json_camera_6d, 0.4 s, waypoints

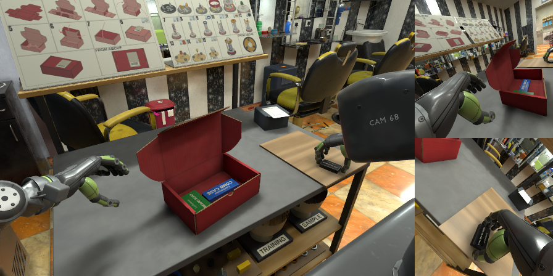R 416 89 801, 3 88 48, -69 -33 64, 64, tips 15 7 124, 21 86 125, 4 87 125, -13 88 122, -27 84 109. L -205 111 549, 50 50 71, -5 83 -55, 60, tips 15 -9 124, 21 -84 125, 4 -84 125, -13 -85 122, -27 -83 111. Base. Camera 1366, -3 -87 -49
{"right": {"position": [0.416, 0.089, 0.801], "rotation": [-0.722, 0.353, -0.594, -0.691, -0.328, 0.644], "gripper": 0.064, "thumb": [0.015, 0.007, 0.124], "index": [0.021, 0.086, 0.125], "middle": [0.004, 0.087, 0.125], "ring": [-0.013, 0.088, 0.122], "little": [-0.027, 0.084, 0.109]}, "left": {"position": [-0.205, 0.111, 0.549], "rotation": [0.865, -0.242, -0.440, -0.046, 0.834, -0.550], "gripper": 0.060, "thumb": [0.015, -0.009, 0.124], "index": [0.021, -0.084, 0.125], "middle": [0.004, -0.084, 0.125], "ring": [-0.013, -0.085, 0.122], "little": [-0.027, -0.083, 0.111]}, "base": [0.000, 0.000, 0.000]}

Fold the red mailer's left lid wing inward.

{"right": {"position": [0.416, 0.089, 0.802], "rotation": [-0.722, 0.353, -0.595, -0.691, -0.328, 0.644], "gripper": 0.055, "thumb": [0.015, 0.009, 0.124], "index": [0.022, 0.083, 0.125], "middle": [0.004, 0.079, 0.125], "ring": [-0.013, 0.080, 0.122], "little": [-0.027, 0.075, 0.109]}, "left": {"position": [-0.209, 0.098, 0.601], "rotation": [0.869, -0.243, -0.431, -0.039, 0.835, -0.549], "gripper": 0.061, "thumb": [0.015, -0.008, 0.124], "index": [0.021, -0.084, 0.125], "middle": [0.004, -0.084, 0.126], "ring": [-0.013, -0.085, 0.122], "little": [-0.027, -0.087, 0.110]}, "base": [0.000, 0.000, 0.000]}
